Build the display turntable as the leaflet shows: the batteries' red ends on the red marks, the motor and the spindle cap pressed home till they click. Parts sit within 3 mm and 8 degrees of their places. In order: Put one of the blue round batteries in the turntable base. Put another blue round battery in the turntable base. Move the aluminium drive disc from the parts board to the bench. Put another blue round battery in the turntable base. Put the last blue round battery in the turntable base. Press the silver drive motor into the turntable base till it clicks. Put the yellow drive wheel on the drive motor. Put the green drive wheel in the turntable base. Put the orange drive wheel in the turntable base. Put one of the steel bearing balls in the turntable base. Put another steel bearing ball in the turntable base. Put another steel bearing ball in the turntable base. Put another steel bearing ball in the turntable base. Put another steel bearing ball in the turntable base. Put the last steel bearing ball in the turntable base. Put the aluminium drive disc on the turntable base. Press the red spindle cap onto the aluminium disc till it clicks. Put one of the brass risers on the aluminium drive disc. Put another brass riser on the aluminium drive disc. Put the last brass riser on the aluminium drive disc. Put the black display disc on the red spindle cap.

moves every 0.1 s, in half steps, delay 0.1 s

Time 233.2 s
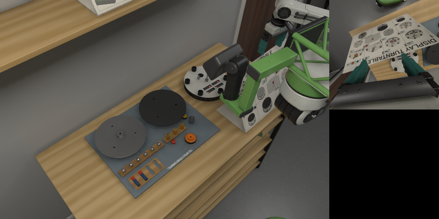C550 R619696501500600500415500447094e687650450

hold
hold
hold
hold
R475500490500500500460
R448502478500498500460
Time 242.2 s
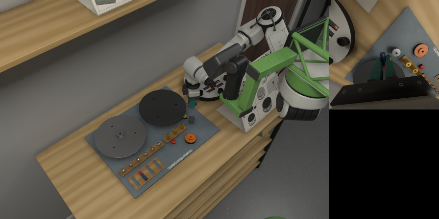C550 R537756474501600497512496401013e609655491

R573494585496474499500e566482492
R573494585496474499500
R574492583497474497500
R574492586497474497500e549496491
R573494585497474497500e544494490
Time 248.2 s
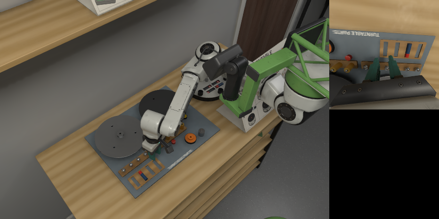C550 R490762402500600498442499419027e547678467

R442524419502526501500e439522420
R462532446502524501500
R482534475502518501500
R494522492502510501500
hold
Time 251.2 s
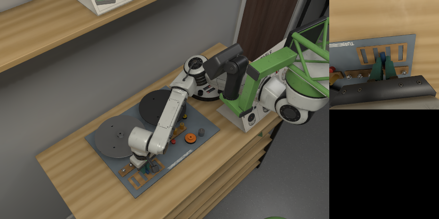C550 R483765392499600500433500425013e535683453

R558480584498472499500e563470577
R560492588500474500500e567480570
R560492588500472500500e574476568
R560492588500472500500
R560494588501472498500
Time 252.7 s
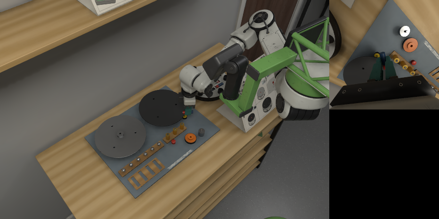C550 R531756462500600499506499400013e600659491

R560492588500472500500e572472497
R559492589501472498500e571476496
R560492588501472498500e565480493
R559492586500472500500e554478490
R559494586500474500500e553480489
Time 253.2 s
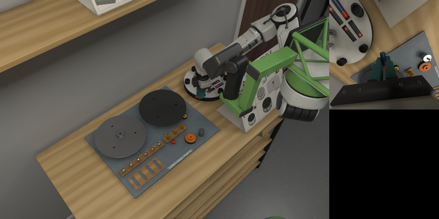C550 R548754486501600499532499405013e620652490

R559496586500474500500e549492491
R557506582500472500500e542502493
R552518573501470498500e532510495
R532528547501476498500e516518500
R514528521500482500500
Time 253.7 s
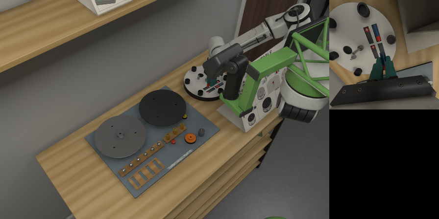C550 R563757507501600499555498416013e632651488

R503518505
hold
hold
hold
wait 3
R500512500
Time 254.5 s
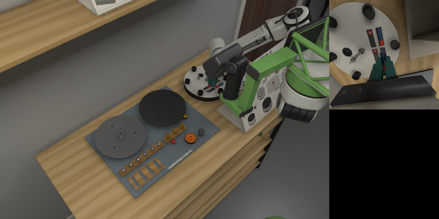C550 R564760508501600499560498420013e632654489

R500526500500498500500
R498534499
R497534500
R500528500
R502520501
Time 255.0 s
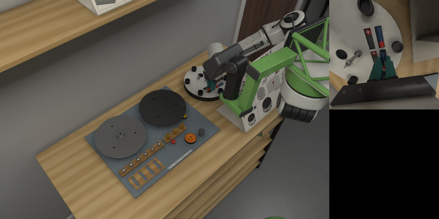C550 R563767509501600499560498420013e631660490

R501514498
R500510500
hold
hold
R500500500500500500511
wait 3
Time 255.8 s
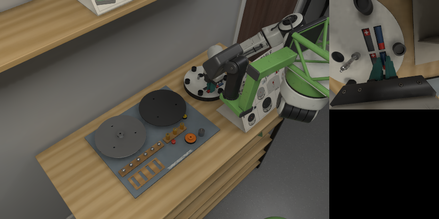C550 R563770509501600499560498420013e631663490

hold
hold
hold
hold
R494476495e496478499
R482456488e491462498
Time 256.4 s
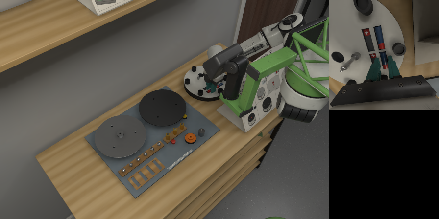C550 R563770509501600499560498420024e631663490

R453456469e472472503
R428472452500502500520e448486507
R413484442
R410492440
R409496441500502500500e425512506
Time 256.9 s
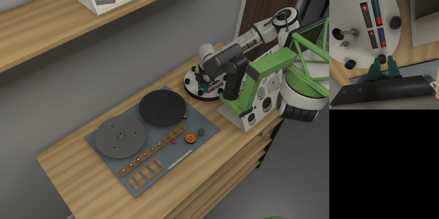C550 R549762499501600499560499420028e621657491

R410498442e421512502
R411496441e419514498
R410496440e415510493
R409496441502502501500e414512489
R409498441e415514485
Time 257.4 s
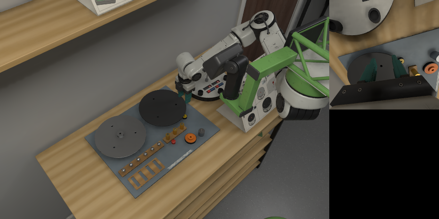C550 R524761484501600499559499419044e599661491

R410498440e416516480
R411496441e415514475
R411496441e414514469
R410496440499502502500e415518465
R410496440e419514460
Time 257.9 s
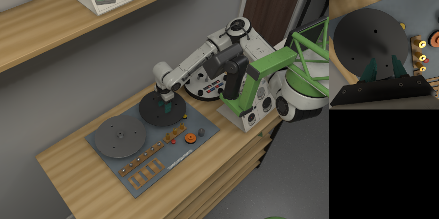C550 R500760468501600500558499419044e575665485

R410496442e417512453
R410496440502500501500
R411498441502502501500
R411498441e419522434
R410496442e423514427
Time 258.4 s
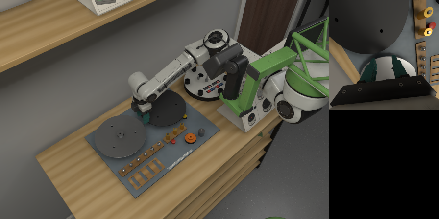C550 R475760452500600500557500418044e553670472

R410500442
R416508445502502501500
R440518459
R465520477
R484514492
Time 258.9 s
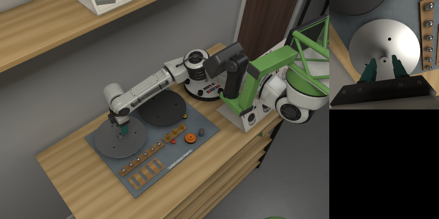C550 R453761438500600500556500417044e534676451

hold
hold
hold
hold
hold
hold
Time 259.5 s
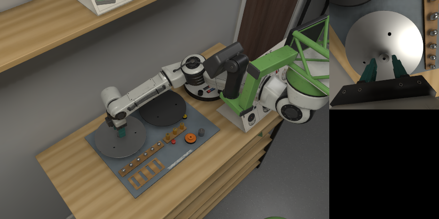C550 R451763437500600500556500417044e532678449

hold
hold
R500498500
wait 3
R500512500
R500524500
R500528500
R500524500
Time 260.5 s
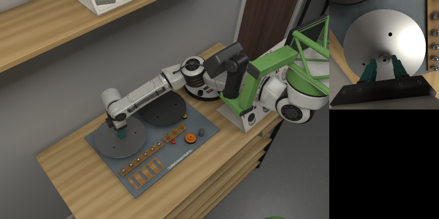C550 R451767437500600500556500417044e532680448

R500514500
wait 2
R500500500500500500460
R500500500500500500460
R501500498500500500460
hold
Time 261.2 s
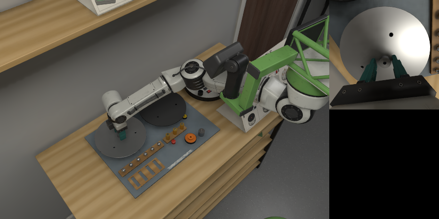C550 R451769437500600500556500417044e532683447

R500498500500500500463
hold
hold
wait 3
R503472503
R508444506
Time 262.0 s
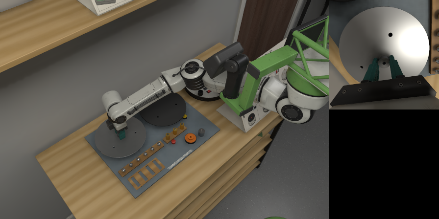C550 R451769437500600500556500417032e532683447

R524422522e528442551
R545420539e544432569
R566440559e562446582
R578468566e572464582
R585488569e575478576
